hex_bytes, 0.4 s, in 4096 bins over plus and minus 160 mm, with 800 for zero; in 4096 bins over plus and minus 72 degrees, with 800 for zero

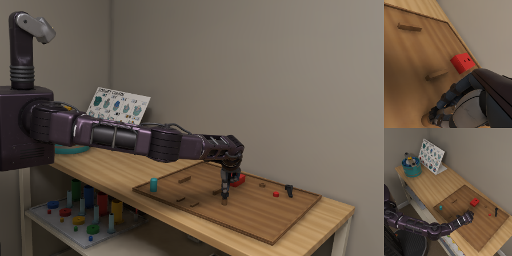R 148 481 1193, 0 100 0, 18 0 98, 8, tips 12 26 105, 20 45 106, 5 48 106, -8 34 55, -18 33 50. Base. Camera 547, 2 22 97, 100 -7 0

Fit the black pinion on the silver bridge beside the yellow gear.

7FC80A7A2800800800FFF8128837D27F87FA7ED8007CF7E58017FE7D78048007E5800800800
